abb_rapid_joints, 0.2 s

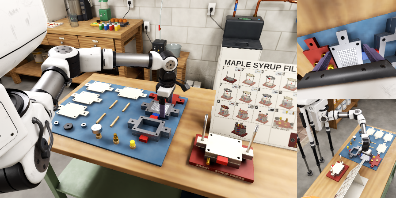R joints -31 95 99 88 85 81 34, 794 -118 41, 1 1 -100, -100 0 -1, 100. Torso joints 653. Base. Camera 130 -317 567, 76 32 -57, 37 -93 -3
MoveAbsJ [-31.2,94.8,99.3,88.1,85.5,81.0,33.8], vmax, fine, tool0;
g_MoveTo 99.9;
Set_torso [653.2];
Set_base [0.0,0.0,0.0];

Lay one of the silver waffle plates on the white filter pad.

MoveAbsJ [-31.2,94.4,99.6,88.2,85.8,80.7,33.7], vmax, fine, tool0;
Set_base [-0.1,0.0,0.0];
